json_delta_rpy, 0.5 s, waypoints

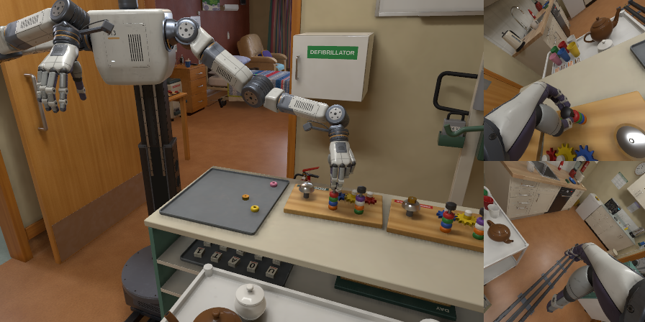R 625 21 448, 0 0 -100, 100 0 0, 96, tips 15 -12 123, 21 106 124, 4 106 125, -13 107 122, -28 104 102. L 426 738 119, 0 0 -100, -100 0 0, 20, tips 16 -30 124, 23 -64 125, 7 -65 125, -10 -43 56, -22 -42 50. Base. Camera 1474 485 640, -92 -5 -39, -4 100 -2

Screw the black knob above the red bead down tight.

{"right": {"position": {"x": -0.4, "y": -0.1, "z": 0.4}}, "left": {"position": {"x": -0.3, "y": 0.2, "z": -0.6}, "rotation": {"roll": -0.1, "pitch": -0.1, "yaw": 2.5}, "grip": 0.07, "thumb": {"thumb_x": -0.6, "thumb_y": -0.3, "thumb_z": -0.1}, "index": {"index_x": 0.7, "index_y": 0.1, "index_z": -0.5}, "middle": {"middle_x": 0.0, "middle_y": -0.2, "middle_z": 0.1}, "ring": {"ring_x": -0.1, "ring_y": -0.2, "ring_z": -0.1}, "little": {"little_x": 0.6, "little_y": 0.4, "little_z": 0.3}}}
